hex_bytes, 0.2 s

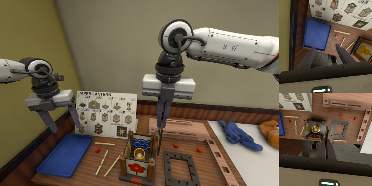R 75 264 250, 0 100 0, 98 0 -18, 5. L -319 348 308, 0 100 0, 96 0 27, 80. Base. Camera 1374, 0 50 87, 100 0 0

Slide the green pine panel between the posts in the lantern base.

7FA738895800800800F79800800800800800800602800800800
